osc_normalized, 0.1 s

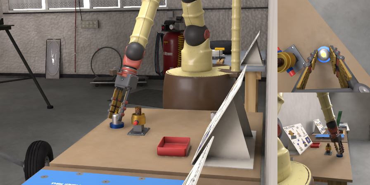R 670 -27 51, 39 -10 -92, -24 -97 0, 38. Camera 2122 1166 527, -79 -58 -20, -59 81 -3

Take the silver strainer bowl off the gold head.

[0.000, 0.000, 0.000, 0.000, 0.000, 0.000, 0.19]
